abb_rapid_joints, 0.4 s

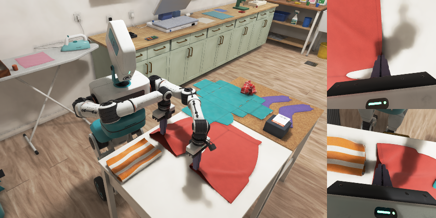R joints 114 -4 -90 88 -66 89 -96, 343 98 223, 0 0 -100, -14 99 0, 2. L joints 101 7 -93 44 96 -94 44, 620 102 188, 5 1 -100, 14 -99 0, 2. Torso joints 202. Base. Camera 1115 -512 1099, -64 50 -59, 60 80 3
T_ROB_R: MoveAbsJ [113.7,-3.5,-90.3,88.3,-66.4,89.2,-96.3], vmax, fine, tool0;
T_ROB_R: g_MoveTo 2.3;
T_ROB_L: MoveAbsJ [100.5,7.4,-93.2,43.8,96.3,-94.0,44.3], vmax, fine, tool0;
T_ROB_L: g_MoveTo 2.1;
Set_torso [202.3];
Set_base [0.0,0.0,0.0];

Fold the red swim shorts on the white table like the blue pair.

T_ROB_R: MoveAbsJ [115.0,1.2,-88.6,93.1,-65.0,90.7,-95.6], vmax, fine, tool0;
T_ROB_R: g_MoveTo 3.7;
T_ROB_L: MoveAbsJ [100.7,5.6,-92.5,46.7,95.1,-92.6,48.9], vmax, fine, tool0;
T_ROB_L: g_MoveTo 4.6;
Set_base [-0.2,0.0,0.0];
